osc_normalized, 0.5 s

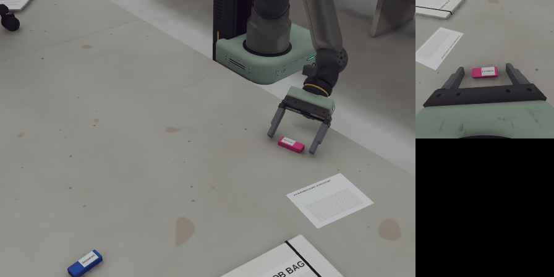R 477 -365 20, 21 -77 -60, -96 -27 0, 97. Base. Camera 1012 -1071 693, -61 51 -61, 64 77 1

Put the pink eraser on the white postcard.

[-0.003, -0.005, -0.013, 0.000, 0.000, 0.000, -0.04, 0.000, 0.000, 0.000]
